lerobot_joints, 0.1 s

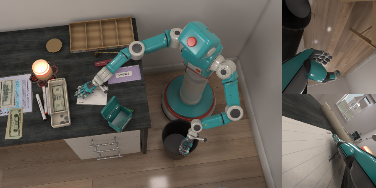R joints 107 39 -104 33 76 -39 37, 567 -354 725, 23 -8 -97, 85 -48 23, 20, tips 37 68 49, 17 95 64, 3 102 66, -12 96 64, -27 82 55. L joints 52 49 -66 93 3 -50 -86, 477 224 583, 95 31 -4, -4 22 97, 30, tips 9 -11 82, 14 -51 83, 3 -51 83, -8 -52 80, -19 -53 72. Torso joints 105. Camera 912 260 2253, -31 -24 -92, -61 79 0
{"right_j1.pos": 106.9, "right_j2.pos": 38.6, "right_j3.pos": -104.0, "right_j4.pos": 33.2, "right_j5.pos": 75.7, "right_j6.pos": -39.0, "right_j7.pos": 37.2, "right_grip.pos": 32, "right_thumb_x.pos": 36.5, "right_thumb_y.pos": 68.3, "right_thumb_z.pos": 49.4, "right_index_x.pos": 17.5, "right_index_y.pos": 94.5, "right_index_z.pos": 64.4, "right_middle_x.pos": 3.0, "right_middle_y.pos": 101.9, "right_middle_z.pos": 66.0, "right_ring_x.pos": -11.5, "right_ring_y.pos": 95.8, "right_ring_z.pos": 64.4, "right_little_x.pos": -26.6, "right_little_y.pos": 82.2, "right_little_z.pos": 55.1, "left_j1.pos": 52.1, "left_j2.pos": 48.6, "left_j3.pos": -65.9, "left_j4.pos": 93.2, "left_j5.pos": 3.2, "left_j6.pos": -49.8, "left_j7.pos": -86.5, "left_grip.pos": 47, "left_thumb_x.pos": 9.4, "left_thumb_y.pos": -11.1, "left_thumb_z.pos": 82.0, "left_index_x.pos": 13.9, "left_index_y.pos": -51.0, "left_index_z.pos": 82.9, "left_middle_x.pos": 2.7, "left_middle_y.pos": -51.1, "left_middle_z.pos": 82.8, "left_ring_x.pos": -8.3, "left_ring_y.pos": -51.7, "left_ring_z.pos": 80.3, "left_little_x.pos": -18.6, "left_little_y.pos": -53.0, "left_little_z.pos": 72.4, "t1.pos": 104.7}

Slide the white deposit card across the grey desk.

{"right_j1.pos": 108.3, "right_j2.pos": 39.8, "right_j3.pos": -106.2, "right_j4.pos": 38.6, "right_j5.pos": 71.7, "right_j6.pos": -41.1, "right_j7.pos": 44.7, "right_grip.pos": 29, "right_thumb_x.pos": 36.6, "right_thumb_y.pos": 68.3, "right_thumb_z.pos": 49.4, "right_index_x.pos": 18.5, "right_index_y.pos": 94.5, "right_index_z.pos": 62.4, "right_middle_x.pos": 3.0, "right_middle_y.pos": 100.1, "right_middle_z.pos": 68.6, "right_ring_x.pos": -11.6, "right_ring_y.pos": 95.3, "right_ring_z.pos": 65.2, "right_little_x.pos": -26.5, "right_little_y.pos": 81.8, "right_little_z.pos": 55.8, "left_j1.pos": 52.2, "left_j2.pos": 48.6, "left_j3.pos": -65.9, "left_j4.pos": 93.2, "left_j5.pos": 3.2, "left_j6.pos": -49.8, "left_j7.pos": -86.5, "left_grip.pos": 47, "left_thumb_x.pos": 9.5, "left_thumb_y.pos": -10.9, "left_thumb_z.pos": 82.0, "left_index_x.pos": 13.8, "left_index_y.pos": -50.8, "left_index_z.pos": 83.1, "left_middle_x.pos": 2.7, "left_middle_y.pos": -51.0, "left_middle_z.pos": 82.9, "left_ring_x.pos": -8.3, "left_ring_y.pos": -51.5, "left_ring_z.pos": 80.3, "left_little_x.pos": -18.6, "left_little_y.pos": -53.0, "left_little_z.pos": 72.4, "t1.pos": 104.6}
